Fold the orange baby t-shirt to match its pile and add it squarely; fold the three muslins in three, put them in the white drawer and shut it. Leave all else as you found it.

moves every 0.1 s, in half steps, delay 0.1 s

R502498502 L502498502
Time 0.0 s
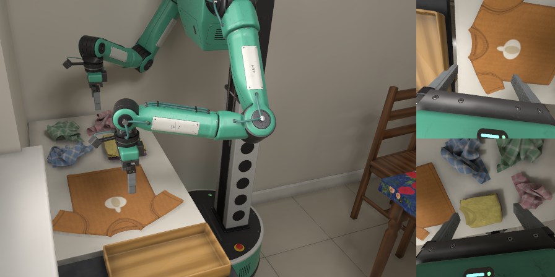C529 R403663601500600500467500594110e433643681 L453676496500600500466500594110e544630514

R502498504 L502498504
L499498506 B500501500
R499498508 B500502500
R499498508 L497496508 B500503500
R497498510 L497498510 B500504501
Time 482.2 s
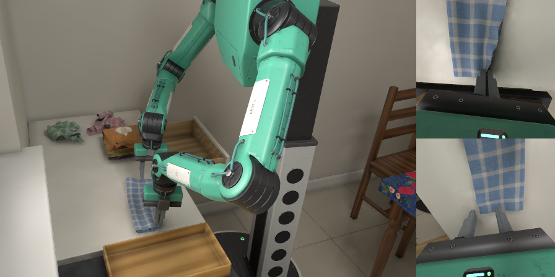C529 R460709549494600498404494474038e471640642 L474709488486599498597514520002e531618420

R500508500500498498500
R502508502
R502502502
hold
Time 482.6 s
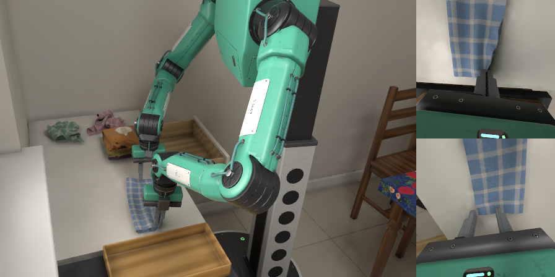C529 R459711549496600498404496471038e470640641 L474709488486599498597514520002e531618420

hold
hold
R502502502
R500504502
R500504500
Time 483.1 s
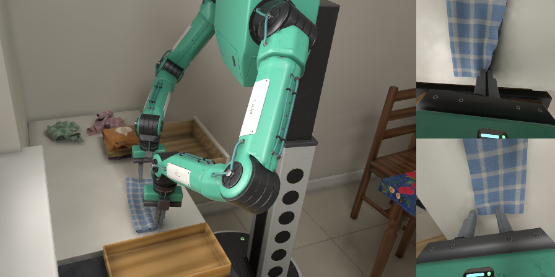C529 R459711549496600498404496472038e470640641 L474709488486599498597514520002e531618420

R500504500
R502506500
R502506502
R502504500
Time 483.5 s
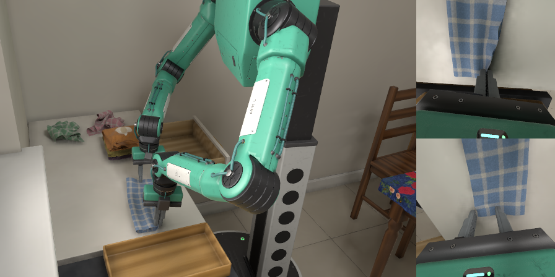C529 R459713549496600498404496472039e470640640 L474709488486599498597514520002e531618420

R502506502500500500493
hold
R502504502
hold
R504504502500500500497
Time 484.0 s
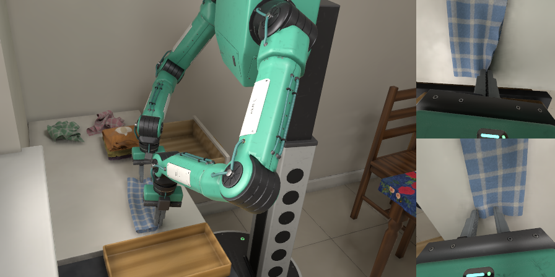C529 R459713549496600498404495472032e471640640 L474709488486599498597514520002e531618420

hold
R504506504502500498494
hold
R502504504500500498495
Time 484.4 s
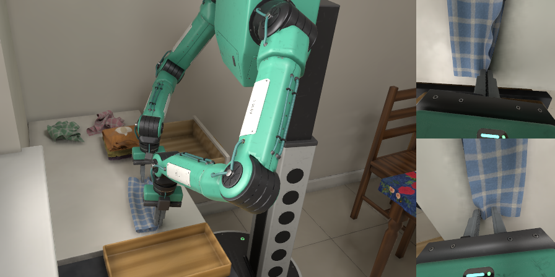C529 R459713549495600498404495472024e471640640 L474709488486599498597514520002e531618420

hold
R504506504500500500495
hold
R504504504502500500495
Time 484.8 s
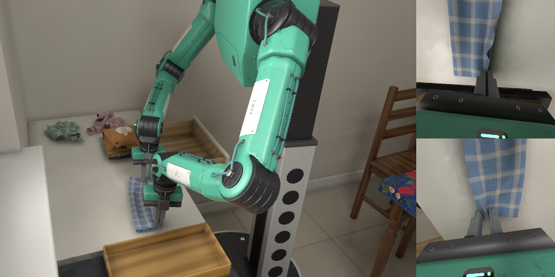C529 R459713549496600498404495472015e471640640 L474709488486599498597514520002e531618420

hold
R502506504500500498497
hold
hold
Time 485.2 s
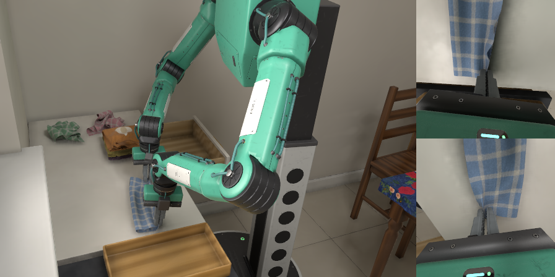C529 R459713549496600498404495471006e471640640 L474709488486599498597514520002e531618420

hold
R502504504
hold
R502506504500500500495
hold
R502504504
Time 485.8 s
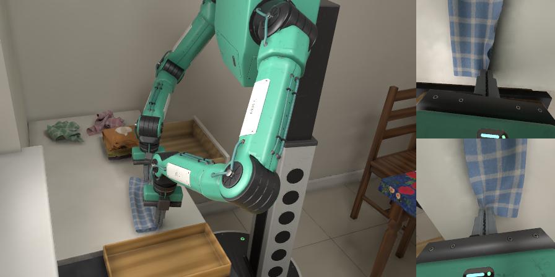C529 R459713549496600498404496471002e471640640 L474709488486599498597514520002e531618420

hold
hold
hold
R500506504
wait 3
R498496504502500502500 L498494502498498498500
R494488501 L494490501
R490482501 L492488501500496496500
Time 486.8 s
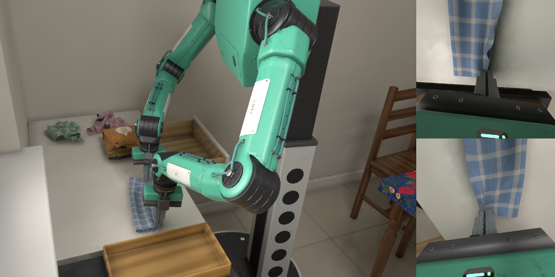C529 R459712549496600498404495471002e470640640 L474709488487599497597514520002e531618420

R492480501500500502500 L494488501500496496500
R494480501500500504500 L496488502500496496500
R492476499 L496486504500496498500
R488466501 L493474505500494498500
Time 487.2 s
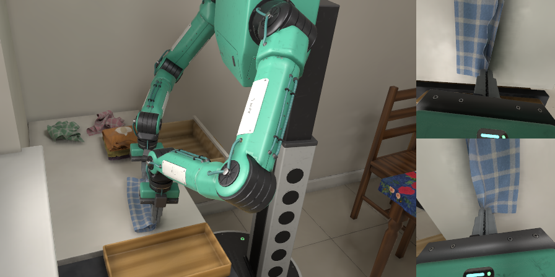C529 R457709549494600499404494471002e469639641 L473707488489599497597511523002e529618420

R483458504500496500500 L493460507500494498500
R481454508500494500500 L495452511500494498500e485486494
R481452508500494500500 L497452512500494498500
R481452508502494500500 L497450512500492500500
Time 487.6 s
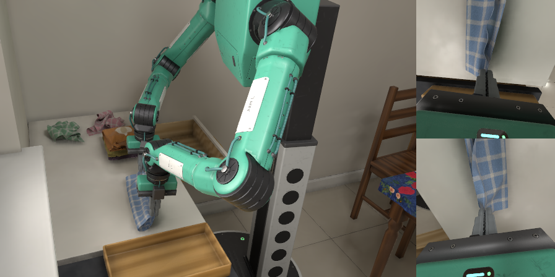C529 R453701549493600498405493469002e466637642 L471700489491600497596509527002e528616419

R481452506 L497450512500492500500
R483452506500496500500 L495452511500494498500
R481450506500494500500 L495452511500494498500
R481452508500494500500 L495452511500494498500
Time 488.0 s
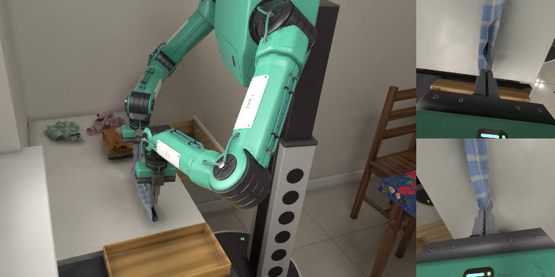C529 R449691550493600498406493466002e462633643 L470689492492600497594509532002e526614418

R481452508500494500500 L497452512500494498500
R483452506500494500500 L497452512500492498500
R481452506500494500500 L497452512500492500500
R481452506500494500500 L495452511500494500500
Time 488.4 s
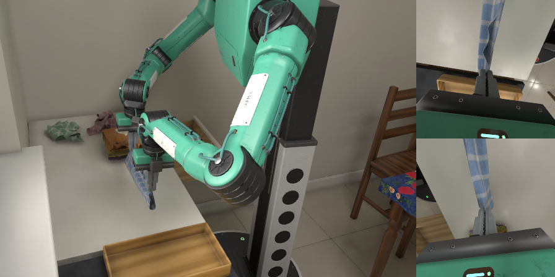C529 R445680551493600498408493462002e458629644 L469679494493600497593507537002e523612418

R483456506 L495456511500494498500
R489472505500498500500 L497472508
L502490504
hold
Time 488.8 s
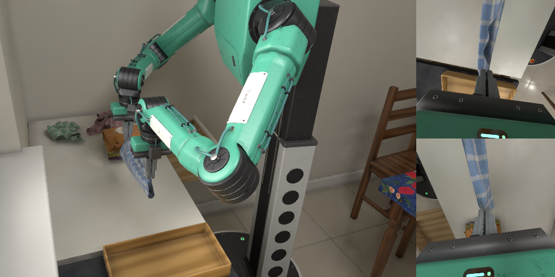C529 R441672552494600498409493459002e454626645 L468671496494600497591507541002e520611419

L502498500
R502498500
hold
R502498502
